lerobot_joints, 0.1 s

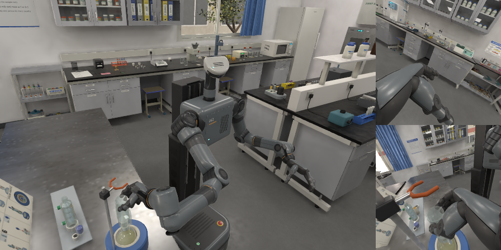R joints 58 11 85 88 -117 -104 141, 201 -623 257, -50 -57 -65, -75 66 0, 39, tips 17 19 124, 26 75 125, 6 74 124, -14 42 57. L joints -4 26 -2 113 -134 43 -130, 561 127 119, 35 -79 -51, -91 -41 -1, 96, tips 17 13 122, 29 -106 123, 6 -107 125, -18 -107 121. Torso joints 609. Base. Camera 778 -887 887, -63 63 -46, 70 71 3
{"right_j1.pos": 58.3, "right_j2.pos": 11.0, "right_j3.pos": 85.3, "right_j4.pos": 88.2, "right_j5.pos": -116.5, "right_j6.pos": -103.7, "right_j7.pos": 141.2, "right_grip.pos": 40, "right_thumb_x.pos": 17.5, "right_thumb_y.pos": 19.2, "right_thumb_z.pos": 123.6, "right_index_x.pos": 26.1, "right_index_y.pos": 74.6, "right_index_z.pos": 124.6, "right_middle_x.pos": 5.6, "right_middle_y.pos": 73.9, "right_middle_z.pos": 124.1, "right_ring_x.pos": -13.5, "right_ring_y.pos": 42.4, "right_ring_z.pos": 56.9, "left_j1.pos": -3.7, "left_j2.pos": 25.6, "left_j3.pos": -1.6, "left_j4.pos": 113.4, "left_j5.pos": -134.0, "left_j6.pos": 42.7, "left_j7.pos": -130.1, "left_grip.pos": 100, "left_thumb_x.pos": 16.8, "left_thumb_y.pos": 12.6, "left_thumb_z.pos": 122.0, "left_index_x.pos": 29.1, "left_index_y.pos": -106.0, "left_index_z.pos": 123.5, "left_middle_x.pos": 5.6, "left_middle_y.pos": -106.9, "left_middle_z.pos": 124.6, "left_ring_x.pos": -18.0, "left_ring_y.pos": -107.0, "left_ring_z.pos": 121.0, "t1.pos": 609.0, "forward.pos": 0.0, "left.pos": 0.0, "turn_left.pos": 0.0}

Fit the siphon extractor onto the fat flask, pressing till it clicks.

{"right_j1.pos": 57.6, "right_j2.pos": 10.9, "right_j3.pos": 86.1, "right_j4.pos": 87.0, "right_j5.pos": -115.3, "right_j6.pos": -103.7, "right_j7.pos": 142.4, "right_grip.pos": 25, "right_thumb_x.pos": 20.5, "right_thumb_y.pos": 55.2, "right_thumb_z.pos": 111.6, "right_index_x.pos": 24.1, "right_index_y.pos": 56.1, "right_index_z.pos": 120.3, "right_middle_x.pos": 5.6, "right_middle_y.pos": 56.8, "right_middle_z.pos": 118.9, "right_ring_x.pos": -13.3, "right_ring_y.pos": 41.6, "right_ring_z.pos": 57.4, "left_j1.pos": -3.4, "left_j2.pos": 25.4, "left_j3.pos": -1.7, "left_j4.pos": 113.4, "left_j5.pos": -134.7, "left_j6.pos": 43.0, "left_j7.pos": -129.7, "left_grip.pos": 100, "left_thumb_x.pos": 16.8, "left_thumb_y.pos": 12.6, "left_thumb_z.pos": 122.0, "left_index_x.pos": 29.1, "left_index_y.pos": -105.9, "left_index_z.pos": 123.5, "left_middle_x.pos": 5.6, "left_middle_y.pos": -106.9, "left_middle_z.pos": 124.6, "left_ring_x.pos": -18.0, "left_ring_y.pos": -107.0, "left_ring_z.pos": 121.0, "t1.pos": 608.4, "forward.pos": 0.0, "left.pos": 0.0, "turn_left.pos": 0.0}
